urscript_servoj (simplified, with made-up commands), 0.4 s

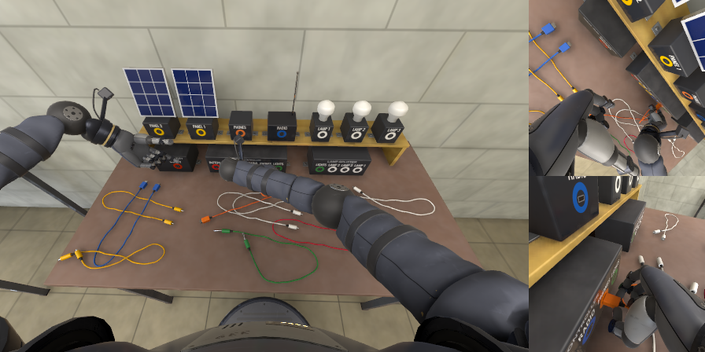R joints 55 -10 -83 47 15 -97 161, 613 -4 27, 50 1 -87, 1 -100 -1, 5, tips 15 33 106, 18 61 108, 6 45 62, -10 43 56, -22 42 51. L joints 60 67 -63 90 114 -69 94, 530 265 232, -3 -97 -26, -25 -24 94, 71, tips 15 12 123, 15 -104 124, 6 -44 74, -10 -40 66, -21 -39 60. Torso joints 772. Base. Head 0 53. Camera 120 0 656, 61 0 -79, 0 -100 0
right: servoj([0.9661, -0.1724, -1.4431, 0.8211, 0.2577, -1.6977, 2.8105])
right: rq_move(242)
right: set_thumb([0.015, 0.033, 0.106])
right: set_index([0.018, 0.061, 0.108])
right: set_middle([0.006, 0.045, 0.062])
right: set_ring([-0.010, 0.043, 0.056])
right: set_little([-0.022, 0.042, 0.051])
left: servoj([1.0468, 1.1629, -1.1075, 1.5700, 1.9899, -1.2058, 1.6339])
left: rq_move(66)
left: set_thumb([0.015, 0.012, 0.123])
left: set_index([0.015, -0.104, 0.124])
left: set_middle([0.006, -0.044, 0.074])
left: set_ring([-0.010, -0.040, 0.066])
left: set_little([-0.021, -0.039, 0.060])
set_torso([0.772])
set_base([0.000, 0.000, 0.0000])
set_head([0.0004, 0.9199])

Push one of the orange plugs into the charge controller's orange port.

right: servoj([0.9706, -0.1862, -1.4372, 0.7876, 0.2548, -1.6819, 2.8011])
right: rq_move(255)
right: set_thumb([0.020, 0.052, 0.095])
right: set_index([0.022, 0.040, 0.094])
right: set_middle([0.006, 0.044, 0.062])
right: set_ring([-0.010, 0.043, 0.055])
right: set_little([-0.021, 0.042, 0.051])
left: servoj([1.0484, 1.1540, -1.1087, 1.5557, 1.9895, -1.2106, 1.6296])
left: set_index([0.015, -0.106, 0.124])
